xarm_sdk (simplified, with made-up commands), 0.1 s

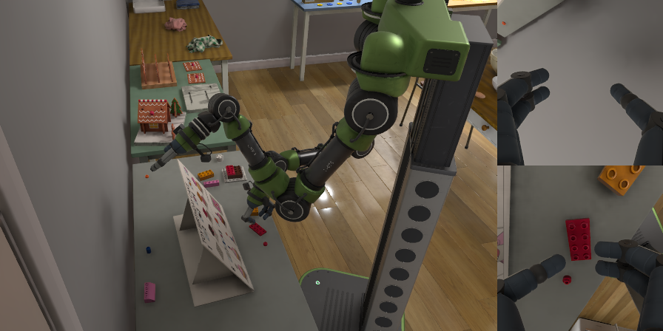R 390 79 786, 0 0 -100, -54 -84 0, 30, tips 0 -24 130, 12 23 130, -12 23 130. L 617 291 1159, 71 0 -71, 6 100 6, 70, tips 0 44 145, 12 -43 146, -12 -43 146. Base. Camera 115 1151 1843, 23 -78 -59, -96 -28 0
right.set_servo_cartesian([389.9, 79.0, 785.8, 179.8, 0.1, -32.8])
right.set_gripper_position(200)
right.move_thumb(0.0, -23.8, 129.5)
right.move_index(11.5, 22.8, 130.5)
right.move_middle(-11.5, 23.0, 130.3)
left.set_servo_cartesian([617.1, 291.5, 1158.6, 175.1, 44.8, 173.1])
left.set_gripper_position(473)
left.move_thumb(0.0, 44.3, 144.8)
left.move_index(11.5, -42.9, 145.5)
left.move_middle(-11.5, -43.1, 145.9)
base.move(0.0, 0.0, 0.0)

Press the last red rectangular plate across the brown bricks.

right.set_servo_cartesian([390.5, 78.3, 785.3, 179.8, 0.1, -32.8])
right.move_thumb(0.0, -24.0, 129.6)
right.move_index(11.5, 22.4, 130.3)
right.move_middle(-11.5, 23.1, 130.2)
left.set_servo_cartesian([617.2, 291.7, 1158.4, 175.0, 44.8, 173.1])
left.set_gripper_position(477)
left.move_thumb(0.0, 44.6, 144.8)
left.move_index(11.5, -43.3, 145.5)
left.move_middle(-11.5, -43.2, 145.9)
base.move(0.0, -0.2, 0.0)
